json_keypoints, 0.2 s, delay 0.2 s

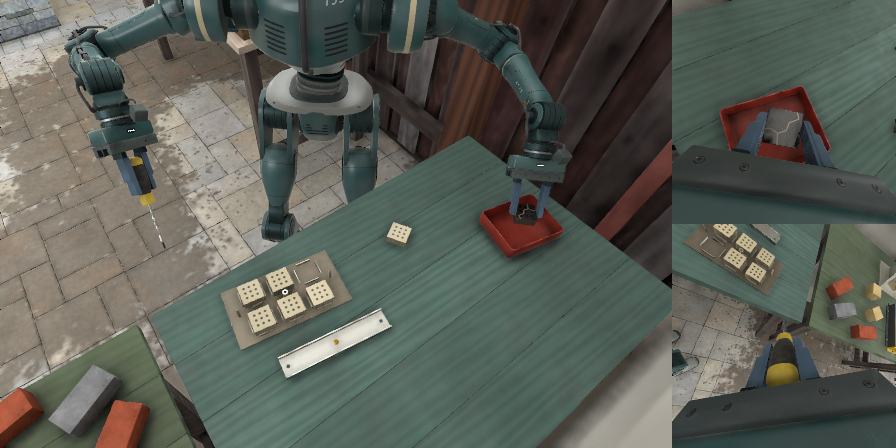R 448 -293 209, 55 26 -79, 82 -33 46, 27. L 341 517 76, 63 -4 -78, -7 -100 0, 47. Base. Camera 964 131 837, -59 -5 -81, -8 100 0
{"right": {"points": [382.1, -325.1, 304.1, 428.7, -285.6, 198.1, 467.7, -301.1, 220.1]}, "left": {"points": [265.8, 521.8, 169.2, 339.2, 483.9, 76.0, 343.6, 550.4, 76.2]}, "base": [0.0, 0.0, 0.000]}

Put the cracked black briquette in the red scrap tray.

{"right": {"points": [382.0, -325.1, 304.3, 439.9, -290.1, 204.7, 456.3, -296.6, 214.0]}, "left": {"points": [265.5, 529.2, 134.7, 339.1, 493.9, 41.5, 343.2, 555.5, 41.8]}}
